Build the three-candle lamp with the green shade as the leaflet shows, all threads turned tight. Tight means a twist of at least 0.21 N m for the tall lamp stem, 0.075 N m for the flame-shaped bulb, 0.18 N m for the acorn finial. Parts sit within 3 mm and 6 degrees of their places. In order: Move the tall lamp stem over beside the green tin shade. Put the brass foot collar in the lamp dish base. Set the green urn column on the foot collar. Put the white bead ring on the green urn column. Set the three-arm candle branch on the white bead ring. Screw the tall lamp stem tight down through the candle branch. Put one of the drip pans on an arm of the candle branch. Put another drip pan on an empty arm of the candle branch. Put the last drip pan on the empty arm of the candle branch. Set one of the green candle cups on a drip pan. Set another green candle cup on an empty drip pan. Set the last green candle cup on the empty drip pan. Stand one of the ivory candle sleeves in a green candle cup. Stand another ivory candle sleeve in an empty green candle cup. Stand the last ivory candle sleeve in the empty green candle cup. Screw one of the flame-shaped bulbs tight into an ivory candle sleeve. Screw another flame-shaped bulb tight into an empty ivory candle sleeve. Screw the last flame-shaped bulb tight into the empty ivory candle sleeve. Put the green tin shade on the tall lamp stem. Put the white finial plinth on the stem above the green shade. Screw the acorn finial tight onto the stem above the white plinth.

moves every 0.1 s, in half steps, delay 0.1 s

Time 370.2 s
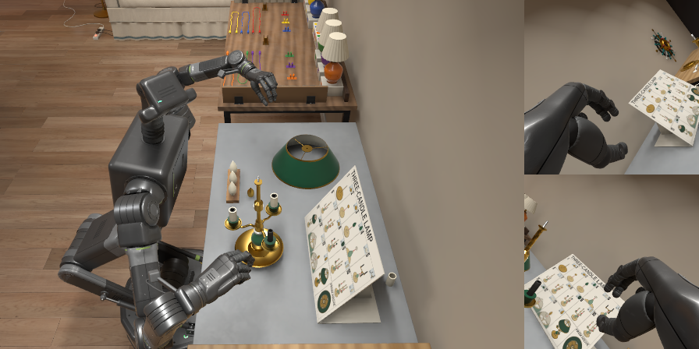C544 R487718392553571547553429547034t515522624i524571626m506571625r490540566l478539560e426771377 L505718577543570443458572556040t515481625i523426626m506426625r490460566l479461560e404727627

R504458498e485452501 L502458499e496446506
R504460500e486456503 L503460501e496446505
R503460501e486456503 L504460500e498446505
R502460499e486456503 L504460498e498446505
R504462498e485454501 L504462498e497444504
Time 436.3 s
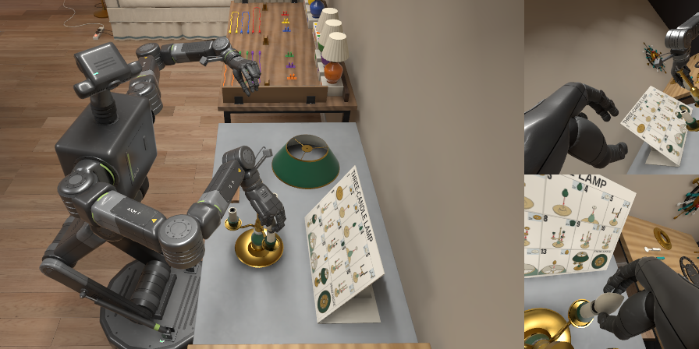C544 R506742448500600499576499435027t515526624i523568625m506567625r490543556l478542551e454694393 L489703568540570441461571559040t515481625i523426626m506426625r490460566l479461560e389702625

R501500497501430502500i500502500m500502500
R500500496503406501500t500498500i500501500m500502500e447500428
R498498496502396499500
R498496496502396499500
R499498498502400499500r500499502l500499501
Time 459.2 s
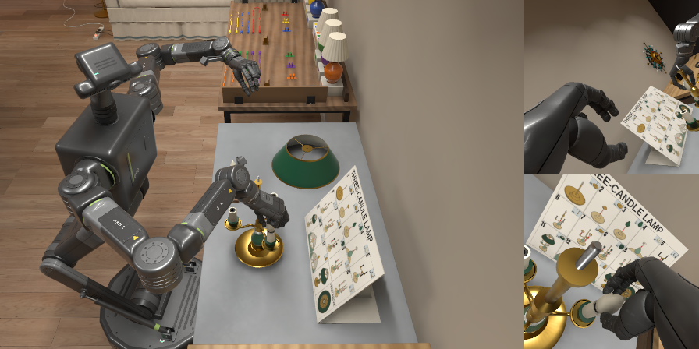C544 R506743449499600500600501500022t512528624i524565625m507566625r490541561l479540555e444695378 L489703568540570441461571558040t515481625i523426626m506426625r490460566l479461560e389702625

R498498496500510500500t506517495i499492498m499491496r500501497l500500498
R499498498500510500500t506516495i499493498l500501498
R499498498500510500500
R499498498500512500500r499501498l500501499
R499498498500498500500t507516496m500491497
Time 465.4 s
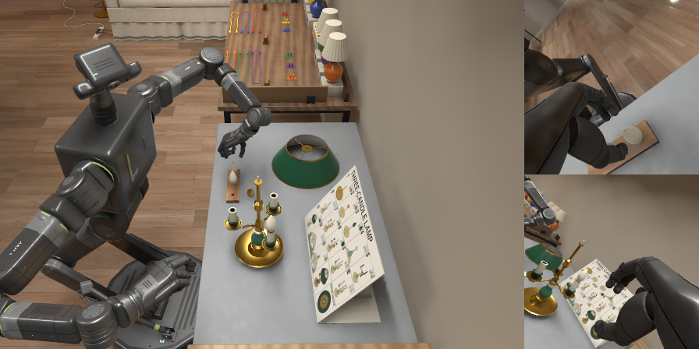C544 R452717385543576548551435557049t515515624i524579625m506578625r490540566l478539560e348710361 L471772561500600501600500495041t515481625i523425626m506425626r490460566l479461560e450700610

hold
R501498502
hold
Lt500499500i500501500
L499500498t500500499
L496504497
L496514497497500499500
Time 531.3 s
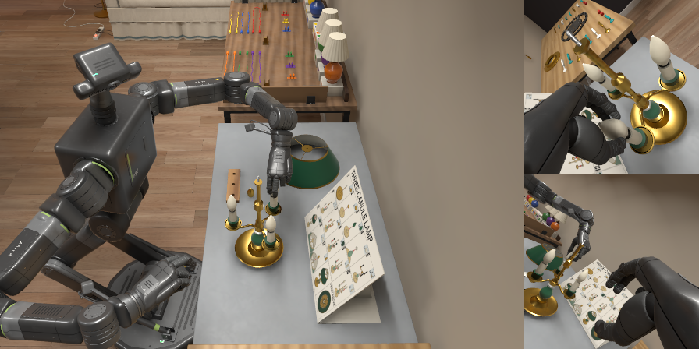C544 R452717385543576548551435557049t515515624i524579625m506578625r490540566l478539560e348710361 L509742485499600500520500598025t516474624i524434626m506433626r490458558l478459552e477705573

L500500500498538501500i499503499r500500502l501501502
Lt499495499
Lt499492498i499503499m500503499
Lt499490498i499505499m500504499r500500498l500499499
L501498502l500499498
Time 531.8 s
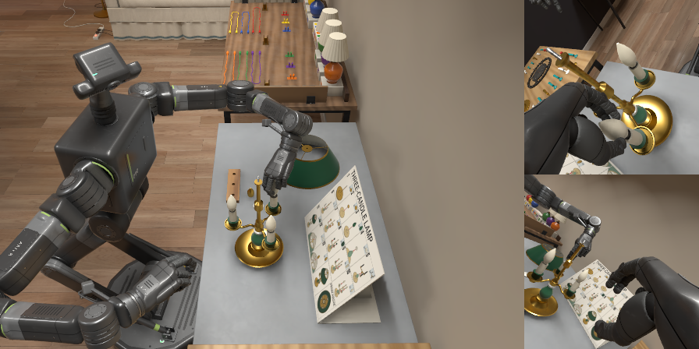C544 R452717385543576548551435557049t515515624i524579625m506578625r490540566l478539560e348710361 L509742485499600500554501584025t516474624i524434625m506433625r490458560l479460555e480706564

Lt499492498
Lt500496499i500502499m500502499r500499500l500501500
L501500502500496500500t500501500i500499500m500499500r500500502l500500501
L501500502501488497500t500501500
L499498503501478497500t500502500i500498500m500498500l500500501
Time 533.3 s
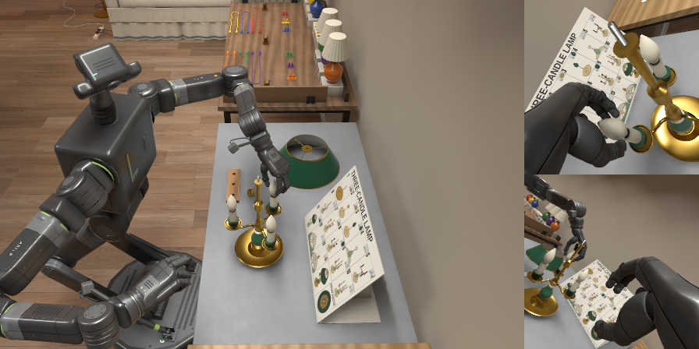C544 R452717385543576548551435557049t515515624i524579625m506578625r490540566l478539560e348710361 L508742485500600501427500568033t515477624i524429626m506429625r490460564l479461558e475701579

L503498501499388498500
L502498499499384498500e529494399
L500498500500384500500e524466393
L499498503503406501500e515452411
L500498504503448501500
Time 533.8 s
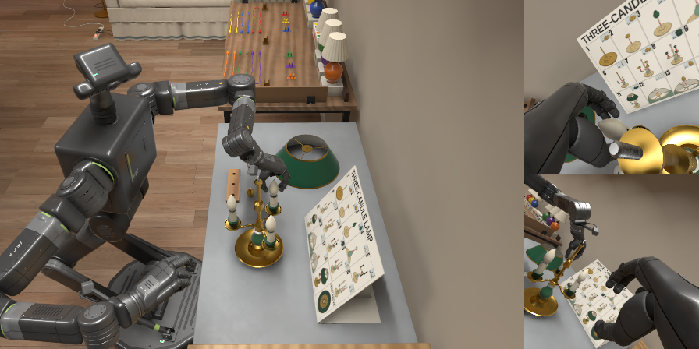C544 R452717385543576548551435557049t515515624i524579625m506578625r490540566l478539560e348710361 L509742485501600499406500466033t515478624i524429626m506429625r490460566l478461560e482698558

hold
Le500494496
L501498502
L500498500
hold
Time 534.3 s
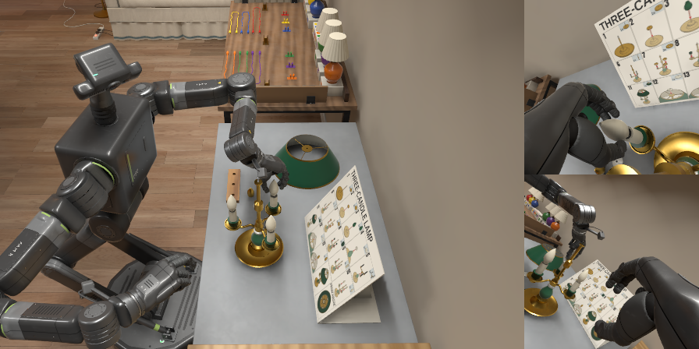C544 R452717385543576548551435557049t515515624i524579625m506578625r490540566l478539560e348710361 L509742485500600500411500454033t515478624i524429626m506429625r490460566l478461560e482693553

hold
L498498501500502500500t500495500i500505500m500505500e500494500
L498498501500506500500e499486503
L499498503500514500500e497474511
L499500503500528500500i499502499m500501499
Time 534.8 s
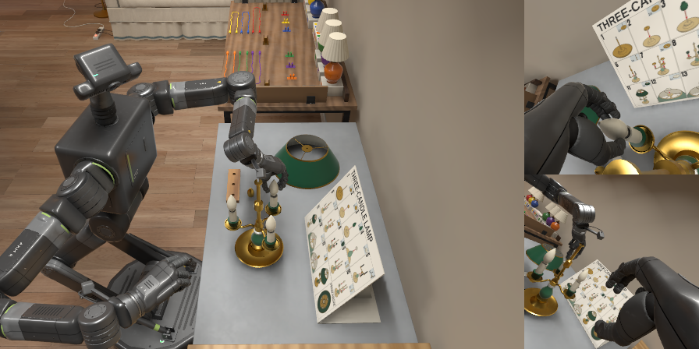C544 R452717385543576548551435557049t515515624i524579625m506578625r490540566l478539560e348710361 L508742485500600501410501456027t515474624i524433626m506432626r490460566l478461560e482692553

L499500503498562501500t500494498i499503498m500503498r500500498l501500498
L499500503498594501500t501490497i499505498m500505497r500500497
L497498504500610500500t501490497l501500497
L499498503500614500500t501487497i499507499m500507498r500500497
L499498503498608501500t500485496i499508498m500508498r500500497l501500497
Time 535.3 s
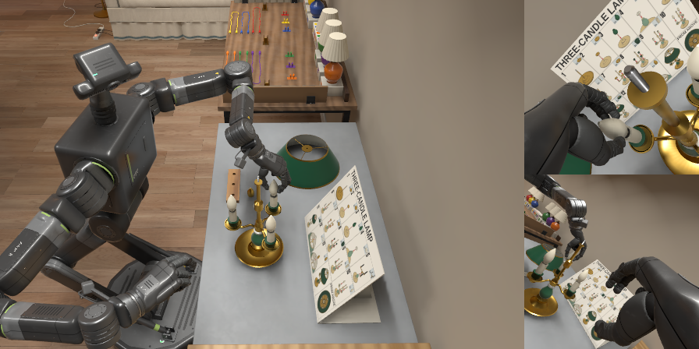C544 R452717385543576548551435557049t515515624i524579625m506578625r490540566l478539560e348710361 L508742485500600501404500527024t516472624i524433625m506433625r490460563l479461557e479691569

L499498503497600499500i499509498m500509498r500500497e477510555
L501498502497592499500r500500497l500500498
L501498502498588501500t501487496i499508498m500508497r500500497l500500498
L501498502500586500500t501489497i499506499m500507498l500500498
L501498502500586500500t501490498i499505499m500506498r499499498l500499498
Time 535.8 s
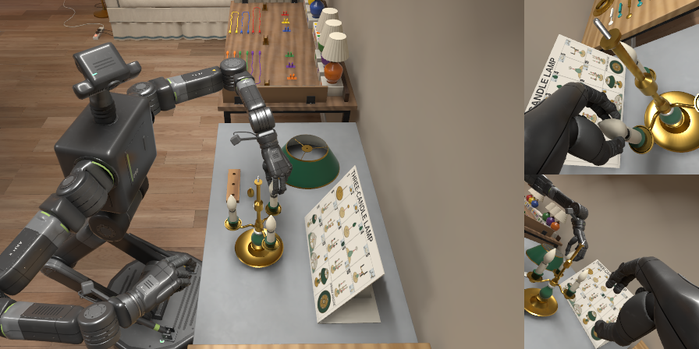C544 R452717385543576548551435557049t515515624i524579625m506578625r490540566l478539560e348710361 L508742485500600500458500591023t515472624i524434625m506433625r491460559l479461553e474695581

L501498502500586500500m500505498e516552465
L501500502500592500500t500491498i499504499m500504499
L501500502500604500500t500492498r500498499l500499499
L501500502500594500500t499493498i499503499m500503499
L498500501498556501500l500499499
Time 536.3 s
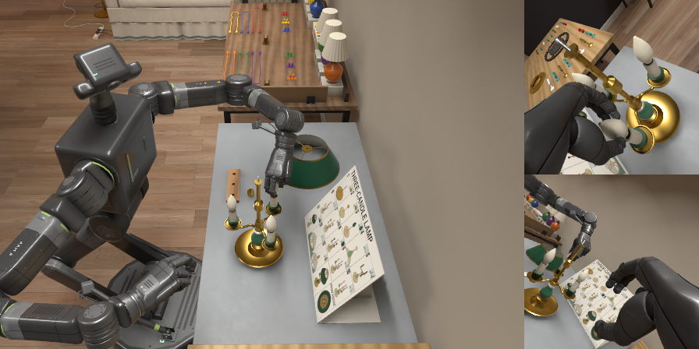C544 R452717385543576548551435557049t515515624i524579625m506578625r490540566l478539560e348710361 L509742485500600500540500592024t516473624i524434625m507434625r490459557l478459551e478704571

Lr500499499
L499498503t499491498
Lt499489498
Lt500491498
L500498500502498499500t500497500i500501500m500502500
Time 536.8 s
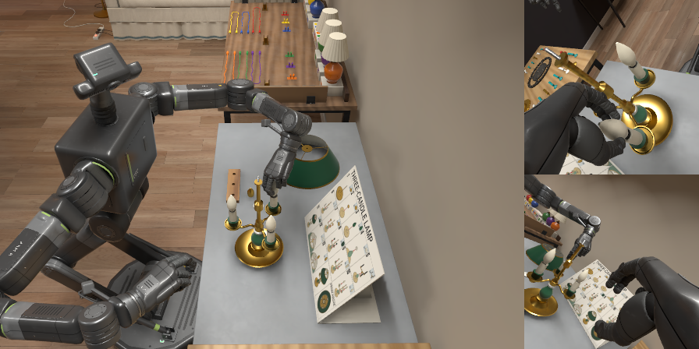C544 R452717385543576548551435557049t515515624i524579625m506578625r490540566l478539560e348710361 L509742485500600500554500584024t515473624i523434625m507433625r490457556l478458551e480705565

L500500500502496499500t500501500i499500500m500501500
L499500503500488500500t500502500i500499500m500499500
L499500503500476500500t500502500i500498500m500498500
L500500504502446499500t500502500i500497500m500497500
L500500504501414497500i500498500
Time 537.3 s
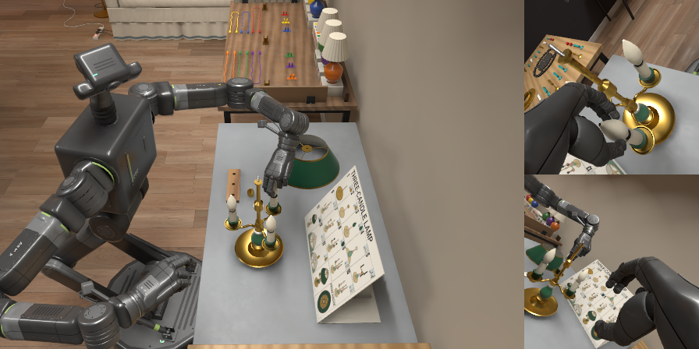C544 R452717385543576548551435557049t515515624i524579625m506578625r490540566l478539560e348710361 L508742485500600500546500589028t515476624i523433625m507433625r490457556l478459551e479705567

L497498504499402498500i500498500m500498500r500501501l500500501e475478569
L498496501497406499500t500500499r500501502
L498496501497410499500m500499500
L500498500498412501500t500499500r500500503l501502503e494486514
L500498500498412501500t500500501i500499500r500500504l500501503
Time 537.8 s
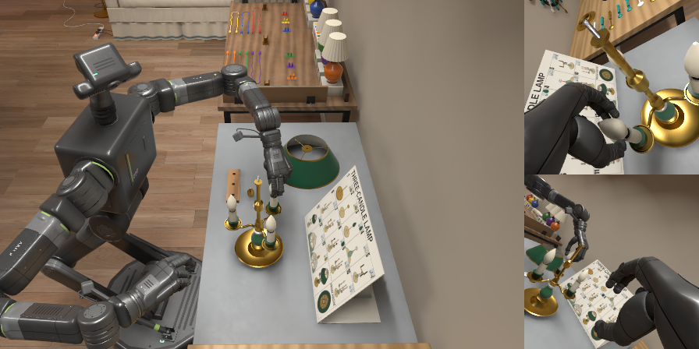C544 R452717385543576548551435557049t515515624i524579625m506578625r490540566l478539560e348710361 L508742485501600501460499592032t515477624i523430625m507430625r490458558l478459552e474700581

L501498502500408500500r500501503l501502505
L501498502499400498500r500500502l500500503
L502500499499396498500r500500502l500500503
L502498499500388500500r500500502l500500502
L503498501500384500500r500500502e529490399
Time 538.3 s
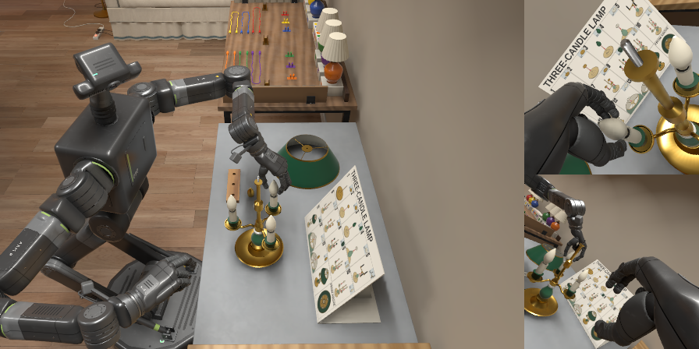C544 R452717385543576548551435557049t515515624i524579625m506578625r490540566l478539560e348710361 L508742485500600500404500528033t515477625i523429625m507429625r490459562l478460557e477698574

L501500502502384499500r500500502l501500501e524468393
L499500503502402499500r500500502l501500501e513448408
L499496503502442499500
Lr500501501
L500500504r500501501
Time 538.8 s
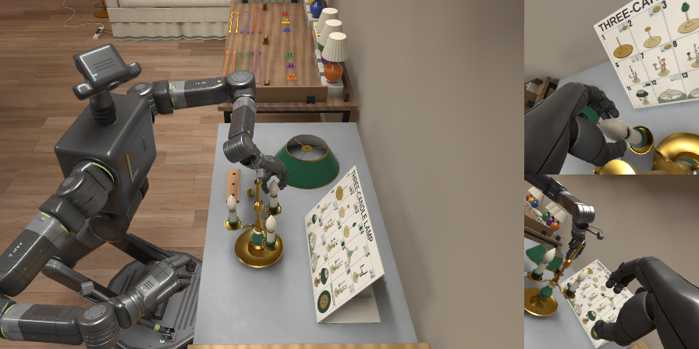C544 R452717385543576548551435557049t515515624i524579625m506578625r490540566l478539560e348710361 L509742485501600501412501453033t515477625i523429625m507429625r490459565l479461559e482691552

hold
Lt500497500i500501500m500502500
L500500500499502503500t500495500i500504500m500505500e499490498
L500500500499504503500e498482501
L499498503498512501500i501500500m500501499e497478511
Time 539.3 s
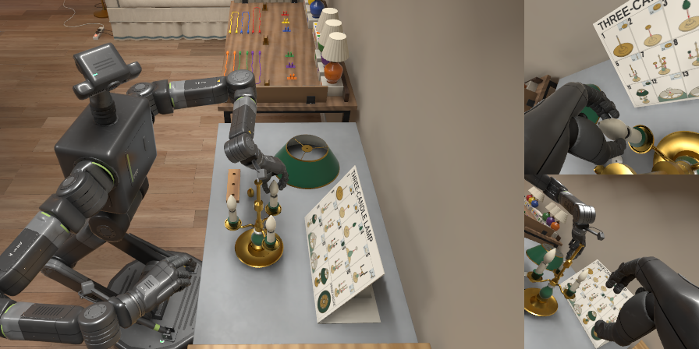C544 R452717385543576548551435557049t515515624i524579625m506578625r490540566l478539560e348710361 L509742485500600501411500454029t515475625i523430625m507431626r490460566l479461559e482690552

L499498503498524501500t501492498i500502499m500503498r500500499l500500499
L499500503498556501500t501487497i499504499m499506498r500500497l500500497e492488549
L500500504500590500500t500489497i499504499e486506582
L500500504500608500500t500488497i499505499m500507498r500500497
L500500504498614501500r500500497l501499498
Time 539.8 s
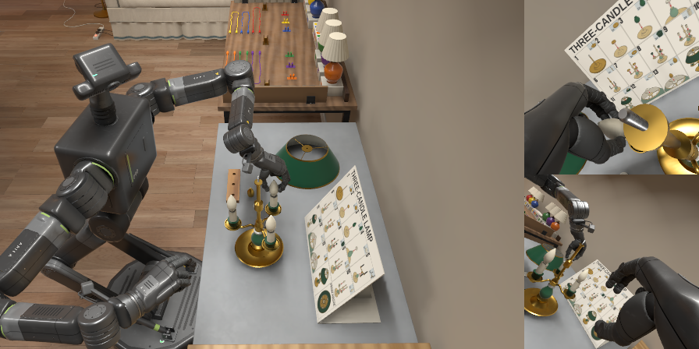C544 R452717385543576548551435557049t515515624i524579625m506578625r490540566l478539560e348710361 L508742485499600501400499502024t516472624i523433625m506433625r490460563l479461556e480687563

L502500504497608499500t499489497i500504499l501499498
L502500504497598499500t499490497m500506498r500500497l501499498
L502500504498592501500i500503499r500500497l500500498e483510538
L501500502498588501500t499491498m500505499l500500498
L501500502498586501500r499499498l500500498
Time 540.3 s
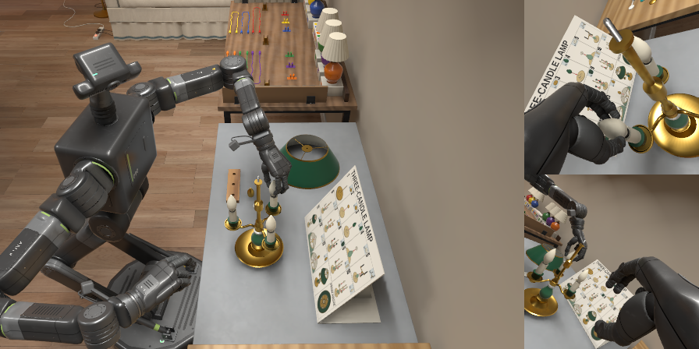C544 R452717385543576548551435557049t515515624i524579625m506578625r490540566l478539560e348710361 L508742485499600501441499580024t516472624i524433625m506433625r491460559l479460553e474692580

L504500503498586501500l500499498
L503500501497588499500e514560470
L503500501497590499500r500499499e518576452
L501500502500600500500
L501500502500602500500t498491497i500501500r500499499
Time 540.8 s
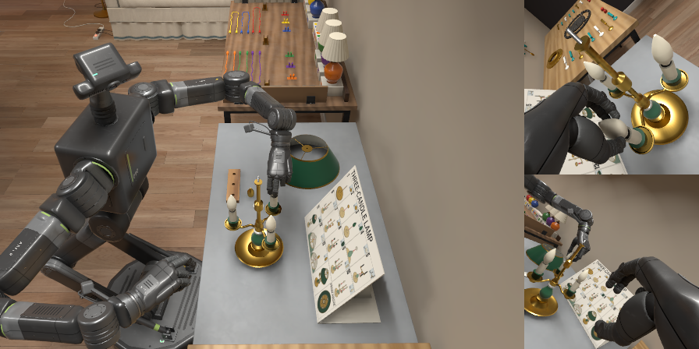C544 R452717385543576548551435557049t515515624i524579625m506578625r490540566l478539560e348710361 L509742485500600500508500600024t516473625i524433624m506433625r490459557l479459551e476704576

L500500500498570501500t498492498m500504498r500499499
Lr500498499
Lt498491498
L501500502502500499500t498490498i499502500
L500500500m500505499
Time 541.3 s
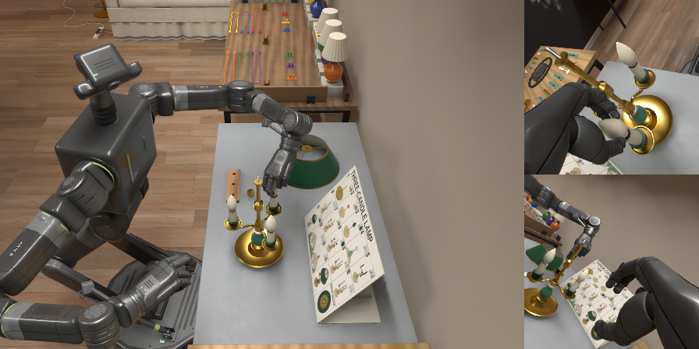C544 R452717385543576548551435557049t515515624i524579625m506578625r490540566l478539560e348710361 L509742485499600499553501585025t515473624i524433625m507433625r490457556l479459551e480707565

Lt499495499i500501500m500503500
L500500500502496499500t500501500i501500500m500501500
L501500502502490499500i500499500m500499500
L499500503502480499500t500501500i500498500m500498500
L499500503502458499500t500502500i500497500m500497500
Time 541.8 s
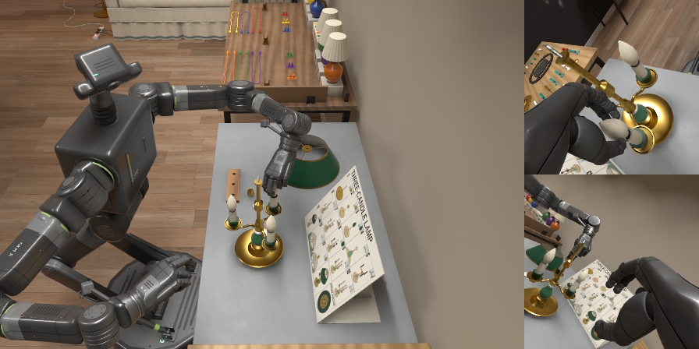C544 R452717385543576548551435557049t515515624i524579625m506578625r490540566l478539560e348710361 L509742485499600500549500587027t516475625i524433625m507432625r490457556l479459551e480707565

L499500503501424497500
L497498504501402497500i500499500
L497496504499400498500t500502500r500501501l500500501e478474558
L498496501499406498500t500501500r500502503l500501503
L498498501499408498500i500499500m500499500r500502507e492484520
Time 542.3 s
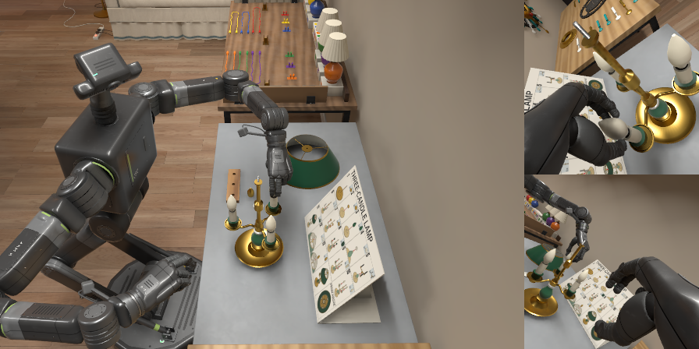C544 R452717385543576548551435557049t515515624i524579625m506578625r490540566l478539560e348710361 L509742486501600502479498598032t515477625i524430625m507430626r490457556l478459551e475704578

L497500499497408499500r500500505l501502505
L501500502498404501500r500501503l500500504
L503498501500400500500r500500502l500500503
L502498499499396498500l500500502
L502498499499392498500r500500502
